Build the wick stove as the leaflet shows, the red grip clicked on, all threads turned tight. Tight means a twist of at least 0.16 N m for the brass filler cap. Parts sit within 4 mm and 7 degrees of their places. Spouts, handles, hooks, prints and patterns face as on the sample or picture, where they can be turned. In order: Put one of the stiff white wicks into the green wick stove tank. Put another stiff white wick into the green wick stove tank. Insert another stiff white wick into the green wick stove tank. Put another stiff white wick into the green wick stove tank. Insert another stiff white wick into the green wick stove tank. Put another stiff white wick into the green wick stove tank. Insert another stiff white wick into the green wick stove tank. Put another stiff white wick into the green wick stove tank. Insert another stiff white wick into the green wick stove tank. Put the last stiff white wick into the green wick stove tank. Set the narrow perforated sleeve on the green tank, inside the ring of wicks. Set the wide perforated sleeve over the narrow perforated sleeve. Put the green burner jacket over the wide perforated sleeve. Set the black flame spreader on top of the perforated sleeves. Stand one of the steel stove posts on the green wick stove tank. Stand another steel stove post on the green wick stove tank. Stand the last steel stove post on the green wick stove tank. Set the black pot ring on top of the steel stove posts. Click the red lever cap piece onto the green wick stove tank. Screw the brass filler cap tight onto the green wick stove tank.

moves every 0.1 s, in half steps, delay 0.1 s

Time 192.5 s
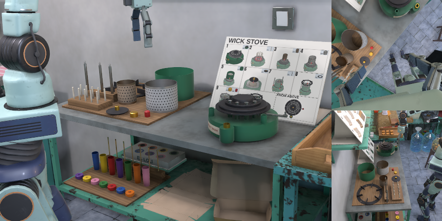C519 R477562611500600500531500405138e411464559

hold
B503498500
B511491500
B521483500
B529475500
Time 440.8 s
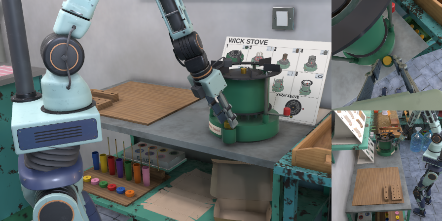C519 R542617569538588529561500420042e475476547

R503502497498418501500
R506504495498418501500
R505502496500416500500
R505502496500416500500
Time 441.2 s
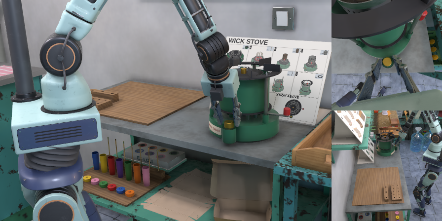C519 R543617568512588547597500474042e486483542

R506502498499416498500
R506500501499418498500
R507500502500422500500
R504500502500450500500
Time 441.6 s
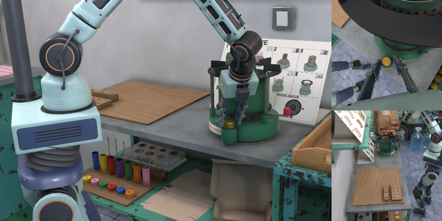C519 R544617568487588546596499529042e493490542

R500502500500484500486
R497500500500498500500
hold
hold
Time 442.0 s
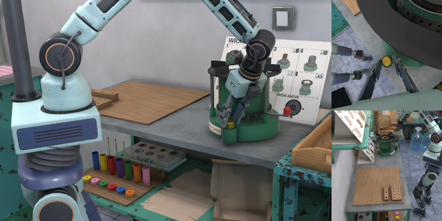C519 R545617568476588542587500550034e497494543

R501500502500504500500
R501500502500528500500
R498500501500556500500e471468496
R496500501500570500500
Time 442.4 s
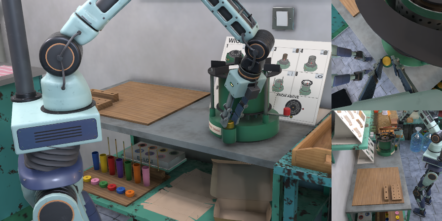C519 R544617568482588545593500537031e494491542

R496500501500570500500
R495500504500572500500
R495500504500572500500
R495500504501570502500e461470509
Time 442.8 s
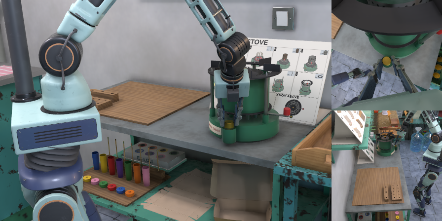C519 R543617568505587548600499491031e487484540

R495500507501570502500
R495498507503568503500
R498496507503570503500
R498494507503566503500e467482539
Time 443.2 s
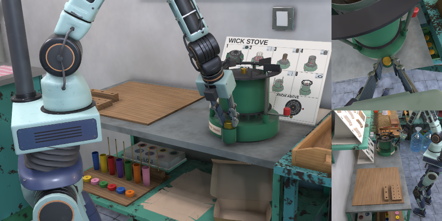C519 R542617568530587539581499441031e478478541

R498494507504564502500e465488572
R498492507503566500500
R496492508503568500500
R496494508506548501500
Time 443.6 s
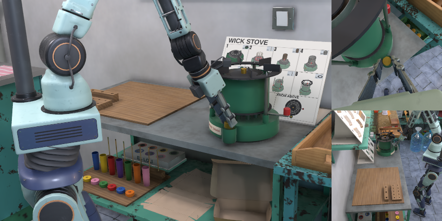C519 R542617569545587517537499407031e469476560

R497494505504520499500
R498494504503504500500
hold
hold
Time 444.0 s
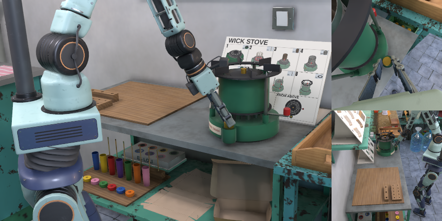C519 R541617569548587510521500402031e467477564

R498494504502498499512
hold
hold
hold
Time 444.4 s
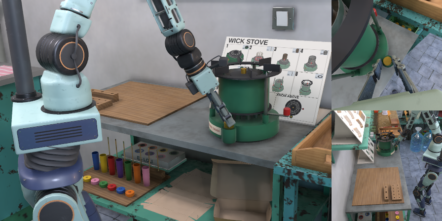C519 R541616570548587511522501402043e466476563

R502502499501498502500
R500506497498478501500
R499508496497448503500
R499510493498430501500
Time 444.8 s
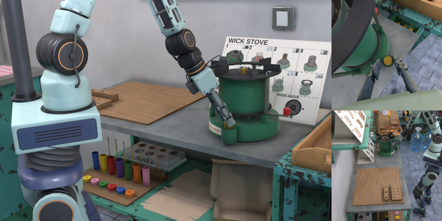C519 R541617570545588516533500406043e470476556

R504504492500430500500
R503500497500432500500
R506500498500426500500
R505502496501420502500
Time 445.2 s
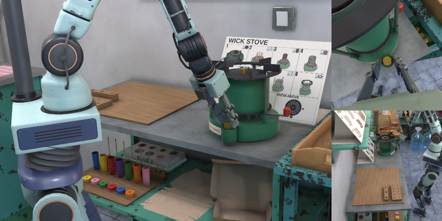C519 R542617569534588534571500430043e476477545

R505502496500418503500
R505502496498418501500
R503502497499418498500
R505500496500418500500
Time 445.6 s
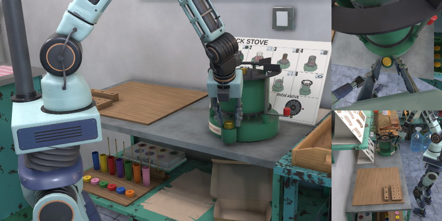C519 R543617568508588547598501482043e486484542

R507500499500418500500e546546512
R507502502500422500500
R503502503500450500500
R500500500500482500486
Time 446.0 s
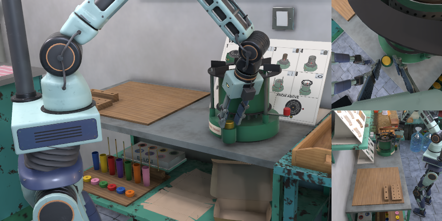C519 R544617568480588544591500542043e496493544

hold
hold
hold
R500500500500504500500
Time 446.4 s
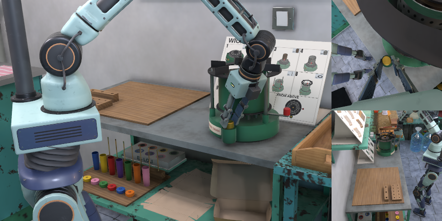C519 R544617568476588542587500550031e497495544

R498500501500528500500
R497500500500558500500
R494500499500572500500
R493500501500576500500e456458497
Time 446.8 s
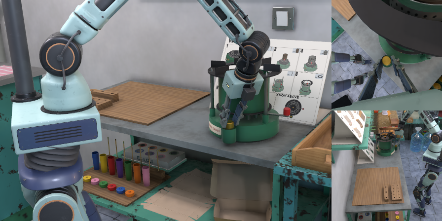C519 R544617567485588546595500530031e494491543

R494500502500576500500
R494500502498576501500
R494500505500574503500
R495498507503572503500
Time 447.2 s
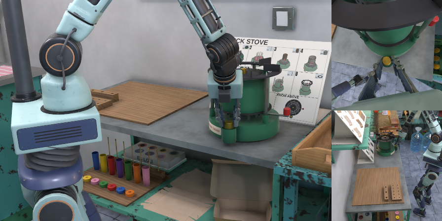C519 R543617568514588546596499473031e484482542

R495498507503570503500e467478514
R495500507501566502500e470482530
R495500507501564502500e469488554
R493500508503564503500e465494572
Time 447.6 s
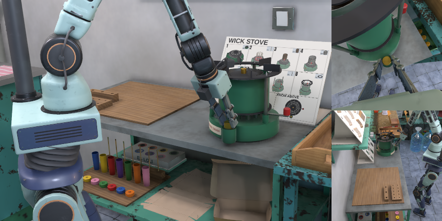C519 R542617568536587532568499427031e476477545

R493500508503568503500e463500584
R493500508501570502500e461506591
R493500508501556502500e465508575
R494500505501526502500
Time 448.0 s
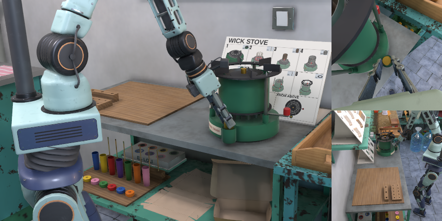C519 R541617569547588510523499403031e467477564

hold
hold
R495500504501498502512
hold
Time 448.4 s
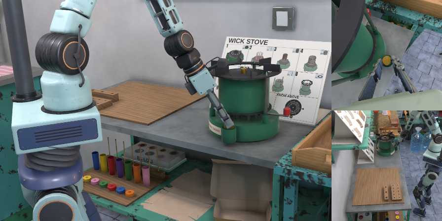C519 R541617569548588504510499401031e465478569

hold
hold
R506500501500496500500
R506500498500470500500
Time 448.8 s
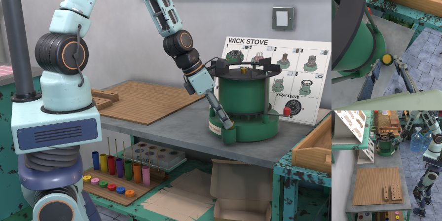C519 R540618570547588505511500401043e465478569

R506500495500440500500e540490419
R507498492501426502500e544492402
R505498496501424502500e544500408
R506498498500424500500
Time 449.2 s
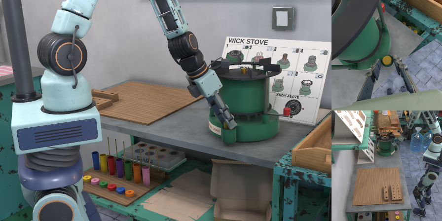C519 R541617569543588521545500411043e472477556

R505502496500420500500
R505502496500416500500
R503502495500412500500
R505502496498412501500
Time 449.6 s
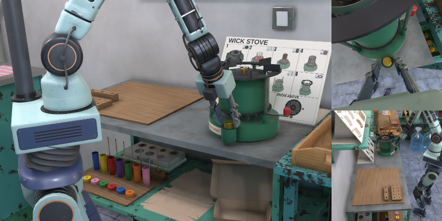C519 R543617568524588542587500450043e480480545

R505502496498412501500
R506502498500412500500
R507502499500412500500
R506500501500422500500
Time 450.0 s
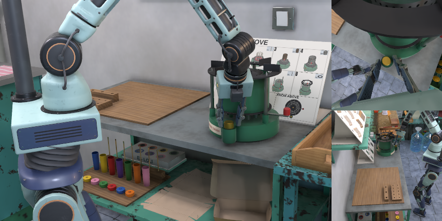C519 R544617568493588548599500515043e491489544

R503500500500454500500
R500500500500486500485
R498500501
hold
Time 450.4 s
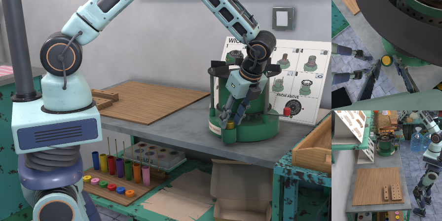C519 R545617567476588542587500550040e497495545

hold
R501500502500506500500
R498500501500532500500
R496500501500556500500
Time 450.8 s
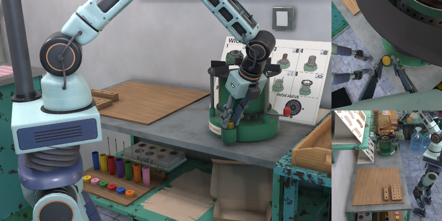C519 R544617567478588543589500546030e496493544

R496500501500566500500e463462496
R494500502500568500500
R495500504500570500500
R497500505501568502500
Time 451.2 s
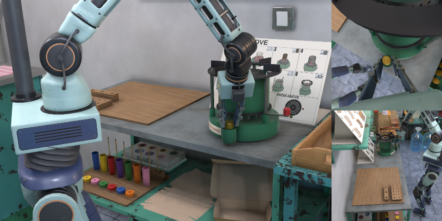C519 R543617567502588548600499498030e487485542

R497500505501568502500
R495498507501568502500e462472510
R496498508501568502500
R496498508501568502500
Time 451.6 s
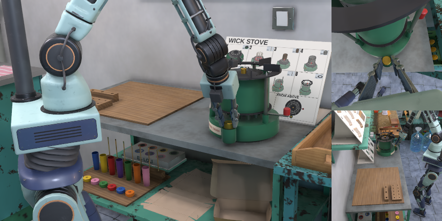C519 R542617568523587543589499454030e481480543

R496500508501566502500
R496500508501566502500e468490559
R496500508503566503500e464496583
R496500508503560503490e465502577
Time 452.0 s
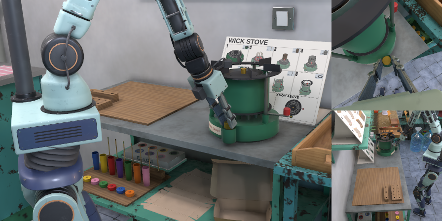C519 R541618568541588526555499416030e474476550

R495500507501536502490e480502539
R495500504503510500490e497500505
R497500503
R497500503501502502500
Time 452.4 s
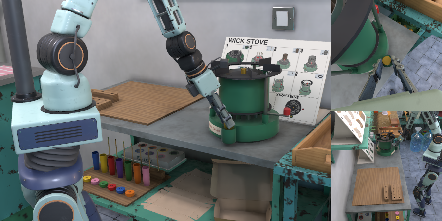C519 R541618569546588513528499404030e469477562

R495500504501514502500
R497500505501522502500e484506534
R495500504501516502500
hold
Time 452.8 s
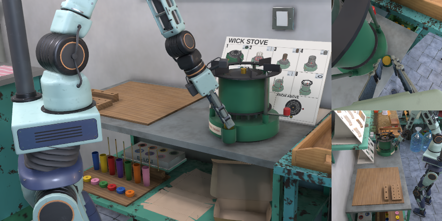C519 R541618569547588508519499402030e466478566

hold
R497500503501498502513
hold
hold
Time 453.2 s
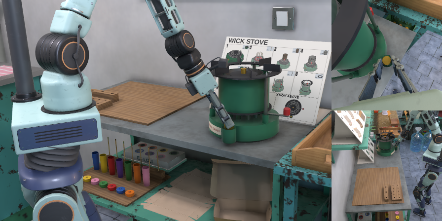C519 R541618569547588507516499401030e466478568

hold
R502500499500492500500
R503500495500464500500
R504500492500436500500
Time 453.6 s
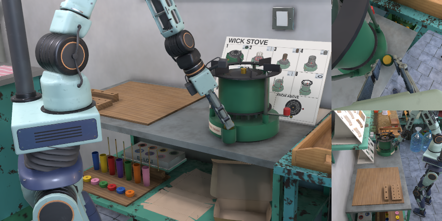C519 R540618570547588508519499402043e466478566

R505500491501426502500
R506498495503424500500
R505500496502422499500
R505502496500416500500
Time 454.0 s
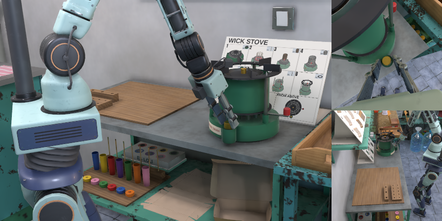C519 R542617568537588531564500423043e475477549

R505502496498414501500e548532492
R503502495498416501500
R503502497498414501500
R505502496500414500500
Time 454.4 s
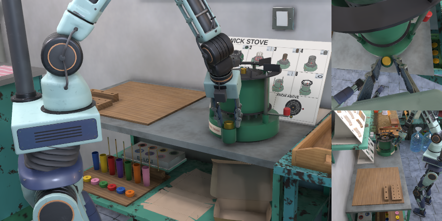C519 R543617568512588547597500475043e485483545

R506500498500416500500e549548509
R507500502500416500500
R505502503500436500500
R503502500500472500485
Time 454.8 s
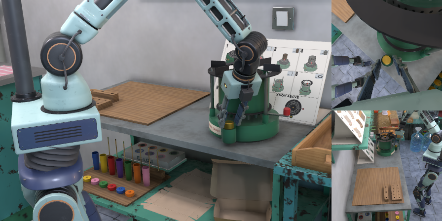C519 R544618567479588543590500544043e497495547

hold
hold
hold
hold
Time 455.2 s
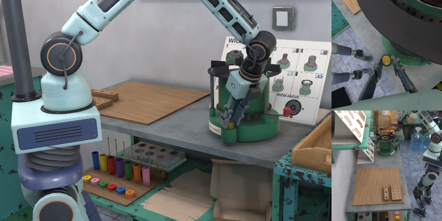C519 R545618567476588542587500549031e497495547

R497500500500518500500
R494500499500548500500
R493500501500568500500
R493500501500574500500e459460497
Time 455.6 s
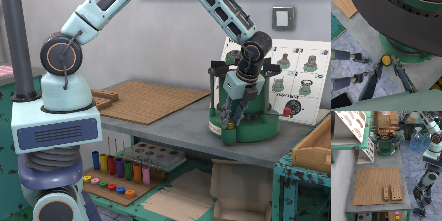C519 R544618567484588545594500534030e495492546

R494500502501574502500
R495498504501572502500
R495498507500572503500
R495498507500572503500
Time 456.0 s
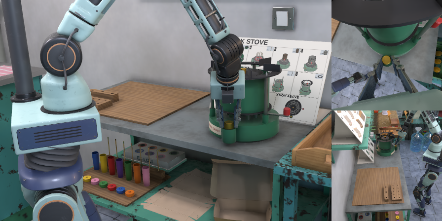C519 R543618567514587547596499473030e483482545

R498498507501572502500
R498498507501572502500e465478518
R498498507501570502500
R497500505503570503500e465492562
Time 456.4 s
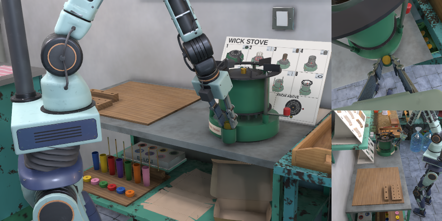C519 R541618568536588532569499427031e475477548

R495500504503574503500
R497500505501574502490
R498500504501556502490
R500500503501526502490
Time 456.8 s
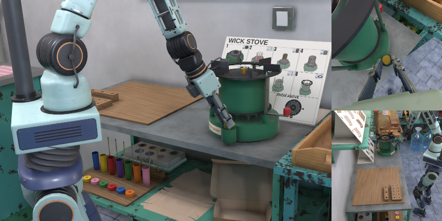C519 R540618569546588513528499404031e468477563

hold
hold
R500502500501510502500
R498502501501522502500
